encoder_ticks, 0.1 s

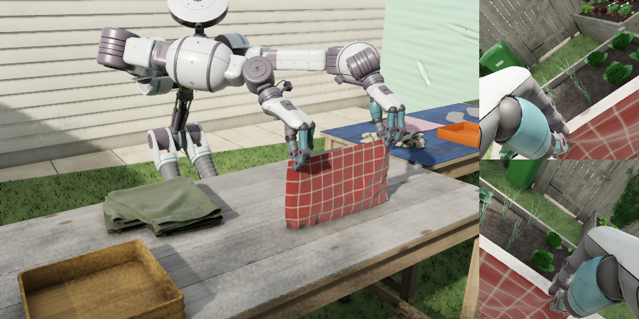R joints 138 31 -112 78 71 -49 54, 983 -135 1011, 13 0 -99, 99 7 12, 0, tips 19 49 154, 30 64 155, 6 64 156. L joints 123 38 -86 78 61 -61 44, 983 196 1011, 12 0 -99, -99 5 -12, 0, tips 20 -47 155, 29 -65 155, 7 -62 155. Torso joints 368. Base. Camera 1803 -798 1383, -81 48 -33, 52 86 -2
3623,2406,776,2934,2860,1485,2663,0,19,49,154,30,64,155,6,64,156,3446,2482,1073,2939,2738,1356,2545,0,20,-47,155,29,-65,155,7,-62,155,368,0,0,2048

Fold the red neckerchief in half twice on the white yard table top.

3622,2406,775,2932,2847,1490,2667,0,25,85,139,29,44,145,6,51,149,3445,2480,1073,2935,2732,1360,2547,0,25,-82,140,29,-44,145,6,-50,149,368,0,0,2048
